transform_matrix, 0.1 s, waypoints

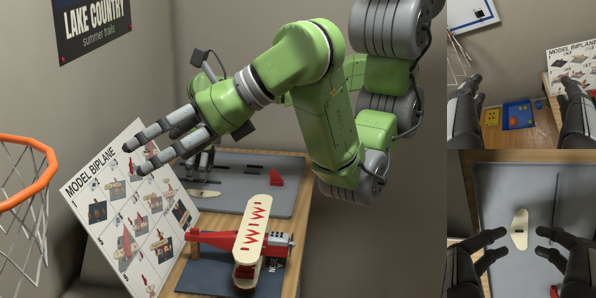R 595 -71 61, 8 1 -100, 22 -98 1, 44, tips 18 -30 136, 18 30 135, -18 30 135, -18 -31 136. L 340 546 409, 78 21 -58, 8 -97 -24, 126, tips 18 74 147, 18 -74 147, -18 -74 147, -18 74 147. Base. Camera -54 1204 715, 38 -85 -37, -91 -40 -2
right matrix: 0.973 0.217 0.079 0.595 0.217 -0.976 0.011 -0.071 0.080 0.006 -0.997 0.061; gripper: 0.044; thumb: 0.018 -0.030 0.136; index: 0.018 0.030 0.135; middle: -0.018 0.030 0.135; ring: -0.018 -0.031 0.136
left matrix: 0.615 0.084 0.784 0.340 -0.136 -0.968 0.210 0.546 0.777 -0.236 -0.584 0.409; gripper: 0.126; thumb: 0.018 0.074 0.147; index: 0.018 -0.074 0.147; middle: -0.018 -0.074 0.147; ring: -0.018 0.074 0.147
base: 0.000 0.000 0.000

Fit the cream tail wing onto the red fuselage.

right matrix: 0.984 0.180 0.006 0.590 0.180 -0.984 0.005 -0.068 0.007 -0.004 -1.000 0.054; gripper: 0.045; thumb: 0.018 -0.030 0.130; index: 0.018 0.030 0.131; middle: -0.018 0.030 0.131; ring: -0.018 -0.031 0.131
left matrix: 0.615 0.070 0.786 0.339 -0.146 -0.969 0.201 0.545 0.775 -0.239 -0.585 0.410
